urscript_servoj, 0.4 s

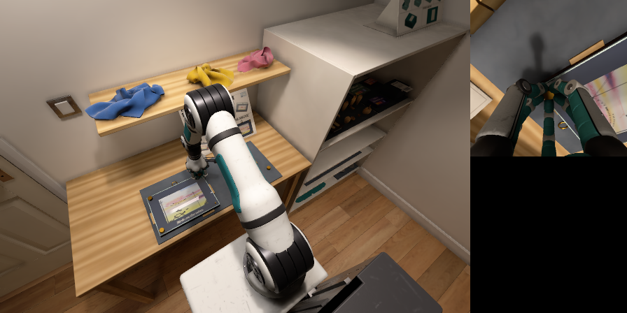R joints 2 53 95 0 33 -94, 615 -19 46, 0 0 -100, -3 100 0, 16, tips 0 -16 146, 15 -5 146, 10 13 146, -9 14 146, -15 -5 146. Torso joints 769. Base. Head -32 50. Camera 8 146 911, 54 -34 -77, -53 -85 0
servoj([0.0335, 0.9202, 1.6549, -0.0045, 0.5683, -1.6345])
rq_move(229)
set_thumb([0.000, -0.016, 0.146])
set_index([0.015, -0.005, 0.146])
set_middle([0.010, 0.013, 0.146])
set_ring([-0.009, 0.014, 0.146])
set_little([-0.015, -0.005, 0.146])
set_torso([0.769])
set_base([0.000, 0.000, 0.0000])
set_head([-0.5592, 0.8741])

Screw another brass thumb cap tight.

servoj([0.0350, 0.9219, 1.6507, 0.0002, 0.5741, -0.7948])
rq_move(253)
set_thumb([0.000, -0.007, 0.142])
set_index([0.003, 0.000, 0.140])
set_middle([0.002, 0.003, 0.140])
set_ring([-0.003, 0.002, 0.140])
set_little([-0.004, -0.002, 0.140])
set_head([-0.5565, 0.8745])
